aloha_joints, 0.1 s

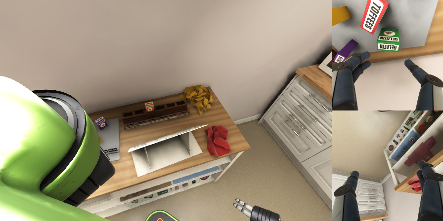R joints -3 -25 118 -32 -80 -77, 368 -240 123, 32 17 -93, -1 98 17, 126, tips 0 -75 146, 12 74 147, -12 74 147. L joints 77 27 61 -15 -47 -126, 245 850 142, 34 14 -93, -46 89 -3, 76, tips 0 47 145, 12 -46 147, -12 -45 147. Torso joints 837. Base. Head 32 52. Camera 95 42 975, 52 33 -79, 53 -85 0
[1.347, 0.477, 1.060, -0.257, -0.822, -2.197, 0.60, 0.000, 0.047, 0.145, 0.012, -0.046, 0.147, -0.012, -0.045, 0.147, -0.053, -0.445, 2.065, -0.552, -1.390, -1.345, 1.00, 0.000, -0.075, 0.146, 0.012, 0.074, 0.147, -0.012, 0.074, 0.147, 0.837, 0.000, 0.000, 0.000, 0.559, 0.908]

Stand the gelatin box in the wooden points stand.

[1.352, 0.462, 1.087, -0.269, -0.854, -2.201, 0.60, 0.000, 0.047, 0.145, 0.012, -0.046, 0.147, -0.012, -0.046, 0.147, -0.055, -0.444, 2.065, -0.552, -1.391, -1.344, 1.00, 0.000, -0.075, 0.146, 0.012, 0.074, 0.147, -0.012, 0.074, 0.147, 0.837, 0.000, 0.000, 0.000, 0.558, 0.908]
